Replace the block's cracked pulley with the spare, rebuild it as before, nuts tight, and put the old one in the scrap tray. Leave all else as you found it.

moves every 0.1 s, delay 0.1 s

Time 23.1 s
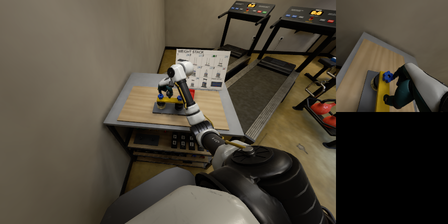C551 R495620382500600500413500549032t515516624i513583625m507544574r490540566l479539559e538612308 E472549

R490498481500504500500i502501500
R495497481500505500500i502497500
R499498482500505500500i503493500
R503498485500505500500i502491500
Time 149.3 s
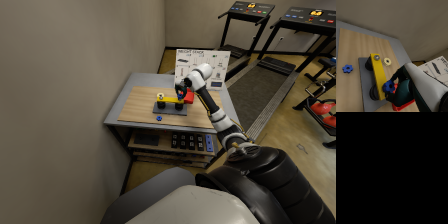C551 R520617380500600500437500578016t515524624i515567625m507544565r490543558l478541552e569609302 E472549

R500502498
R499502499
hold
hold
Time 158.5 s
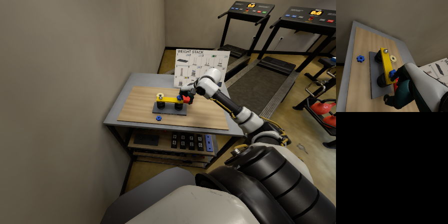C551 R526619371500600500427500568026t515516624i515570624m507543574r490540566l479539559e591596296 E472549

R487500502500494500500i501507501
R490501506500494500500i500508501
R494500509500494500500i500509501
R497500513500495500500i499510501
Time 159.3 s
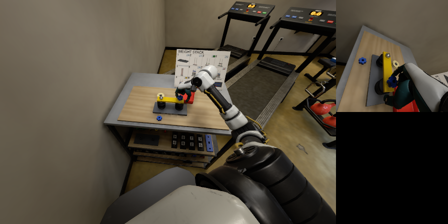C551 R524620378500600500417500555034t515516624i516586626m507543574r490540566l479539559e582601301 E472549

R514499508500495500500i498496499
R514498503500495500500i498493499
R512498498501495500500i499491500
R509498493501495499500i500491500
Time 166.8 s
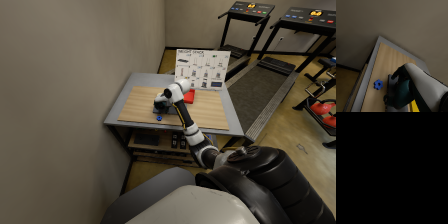C551 R488634361500600500407500537031t515515624i515578625m506544574r490540566l478539559e537624290 E472549

R491512493500495500500
R497503497500498500500
hold
hold
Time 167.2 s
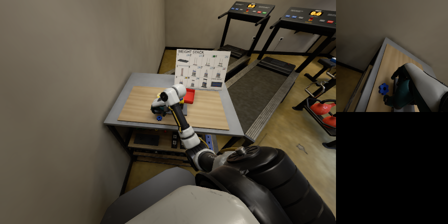C551 R486637360500600500405500532031t515515624i515578625m506544574r490540566l478539559e535625289 E472549

hold
R499510499
R499521500500501500500
R500528499
R500523500
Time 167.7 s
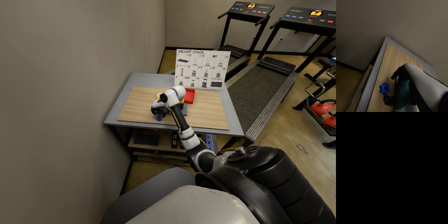C551 R486643360500600500406500533031t515515624i515578625m506544574r490540566l478539559e535626286 E472549

R500515499
hold
hold
hold
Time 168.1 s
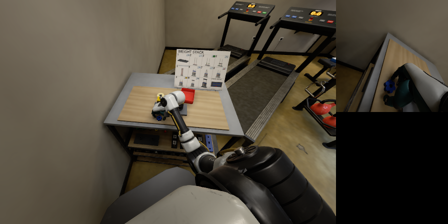C551 R486648360500600500406500533031t515515624i515578625m506544574r490540566l478539559e535627285 E472549

hold
Rt500506500i500494500
Rt500512500i500488500
hold
Rt500510500i501489500
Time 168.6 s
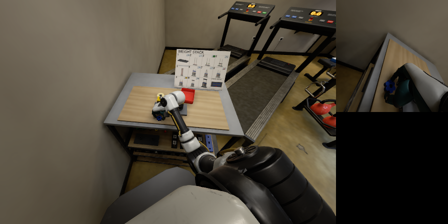C551 R486648360500600500406500533017t515524624i515569625m506544574r490540566l478539559e535627285 E472549

Rt500499500i500499500
Rt500504499i501494499m500500499r500500498l500500499
Rt501510497i502489496m500500497r500500497l501500497
Rt502513497i502488497
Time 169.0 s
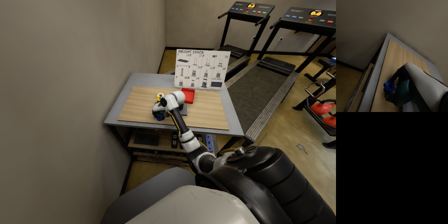C551 R486648360500600500406500533016t515525624i515567625m506544573r490540565l479539558e535627285 E472549

Rt501515497i501486497m500500497r500500497
Ri501487497m500500497r500500497l501500498
R499496499t501514497m500500497l501500498
R499486499500502500500i502486496m500500497r500500497l500500498
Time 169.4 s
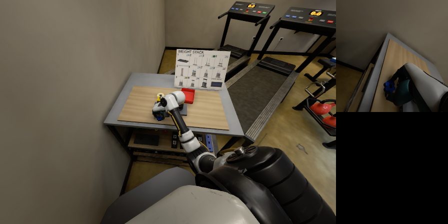C551 R486648360500600500406500533015t515526624i515567625m506544569r490540561l479539555e535627285 E472549

R499472500500504500500m500500497l500500498
R500457503500506500500
R501447508500508500500m500500497r500501497l500501498
R502444515500510500500
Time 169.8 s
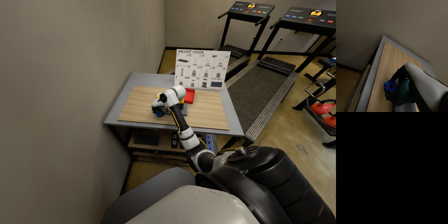C551 R486634361500600500409500540015t515526624i515567625m506544565r490540559l479540553e534624290 E472549

R503447524500511499500
R504458534500511499500m500501498r499501499l500501499
R505468541500510500500
R506483539501508500500
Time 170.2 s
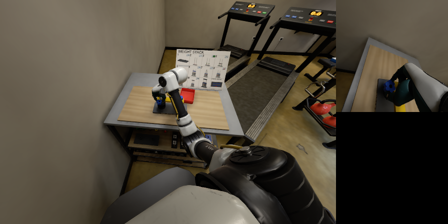C551 R488617374500600500416501554015t515526624i515567625m506545563r490541557l478541552e530615304 E472549

R505495530501506500500r500501499l500501499
R502502516
hold
hold
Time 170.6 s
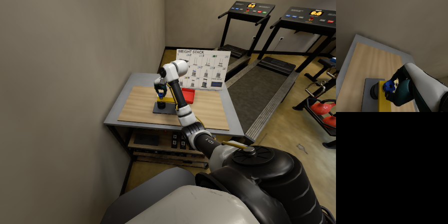C551 R489616383500600500419500558015t515526624i515567625m506545562r490542556l478542551e530611308 E472549

hold
hold
R500499499500501500500
R500500499
R499501500
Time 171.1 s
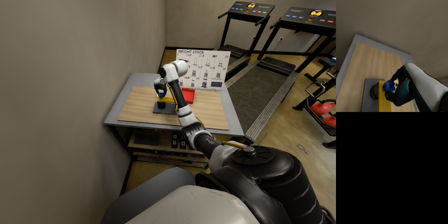C551 R489616383500600500419500559015t515526624i515567625m506545562r490542556l478542551e530612308 E472549

R499502499
R499502499
R499502498
R499501499
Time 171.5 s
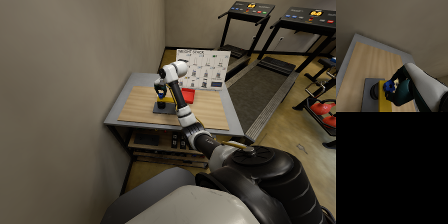C551 R489618383500600500419500559015t515526624i515567625m506545562r490542556l478542551e530612307 E472549

hold
R500499499
hold
hold
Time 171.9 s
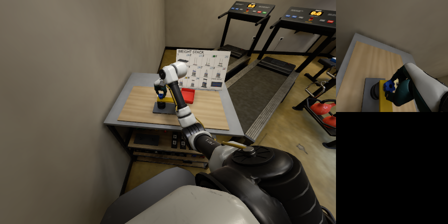C551 R489619383500600500419500559015t515525624i515567625m506545562r490542556l478542551e530612307 E472549

R499499498500503500500
R499499498500510500500
R499499498500524500500
R499499499500536500500
R499499499500546500500
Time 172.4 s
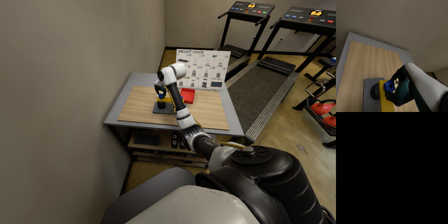C551 R489619383500600500433500574015t515526624i515567625m506545562r490542556l478542551e524615303 E472549

R499499498501547499500
R499497498501531499500
R499496498500513499500
R500496499500503500500
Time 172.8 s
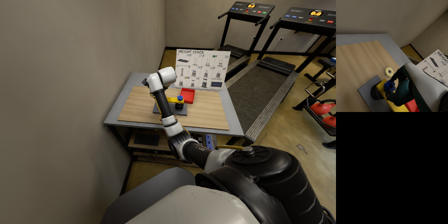C551 R490619383500600500478500597015t513526624i515567625m506545562r490542556l478542551e514616298 E472549

hold
hold
hold
Rt501507499i501493499
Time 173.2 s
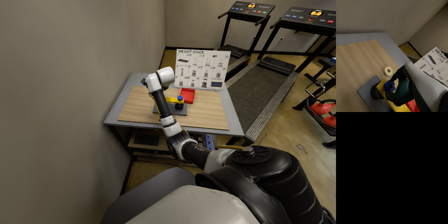C551 R489619383500600500479500598016t514525624i515567625m506545562r490542556l478542551e513616297 E472549

Rt501500500i500499500
Rt500498500i500502500
Rt500496500i500504500
Rt500490500i500511500m500499503r500499502l500499501
Rt501491500i500510500m500499507r500497503l501497503
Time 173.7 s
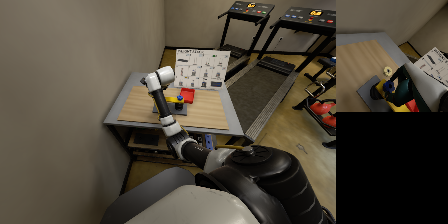C551 R489618383500600500479500598023t514521625i515572626m506545563r490542556l478542551e513615298 E472549

Rt501494500i500506500m500499509r500499506l500499504
Rt501499500r500499504l500499503
Rm500500505r500500503l501499506
Rr500500502
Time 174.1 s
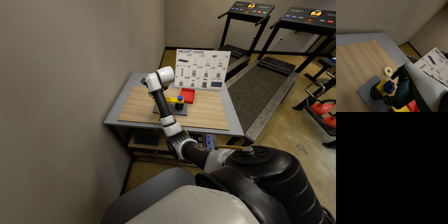C551 R489618383500600500479500598031t515515625i515578626m506543572r490540562l478540556e513615298 E472549

R501499493r500500502
R503500484m500500501r500500502
R507501482500499500500r500500502
R512500488500497500500r500500502
